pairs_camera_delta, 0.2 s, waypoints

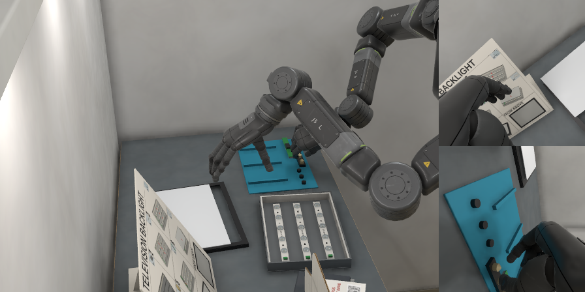R 236 24 2074, -15 43 89, -96 16 -24, 9, tips 15 30 124, 15 64 126, 7 43 74, -10 40 66, -22 40 59. L 49 50 1582, 5 89 46, 99 -9 5, 96, tips 15 12 123, 21 -106 124, 4 -106 125, -13 -107 122, -28 -104 102. Base. Camera 1827, -5 -89 -46

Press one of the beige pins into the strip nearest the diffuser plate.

R: position x=-1 y=-3 z=+0 rotation rx=-12.7 ry=+5.0 rz=-0.7 grip=-1 thumb thumb_x=+0 thumb_y=+0 thumb_z=+0 index index_x=+0 index_y=+0 index_z=+0 middle middle_x=+0 middle_y=+0 middle_z=+0 ring ring_x=+0 ring_y=+0 ring_z=-1 little little_x=+1 little_y=+0 little_z=+0 | L: position x=+0 y=+0 z=+0 rotation rx=+0.1 ry=+0.0 rz=+0.0 | base forward=+0 left=+0 turn_left=+0.0
